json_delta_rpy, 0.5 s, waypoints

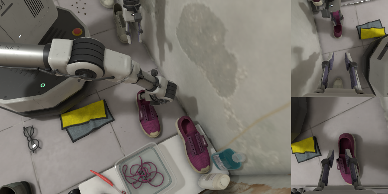R 573 -7 137, -41 17 -90, 82 49 -28, 32. L 462 156 322, 21 -36 -91, -86 -52 1, 32. Camera 648 -360 947, -8 40 -91, 95 32 5

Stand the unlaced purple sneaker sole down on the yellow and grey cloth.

{"right": {"position": {"x": -35.3, "y": 11.4, "z": -71.2}, "rotation": {"roll": -0.1, "pitch": 0.1, "yaw": 0.1}}, "left": {"position": {"x": 0.0, "y": -0.1, "z": 0.0}, "rotation": {"roll": 0.1, "pitch": 0.0, "yaw": 0.0}}}
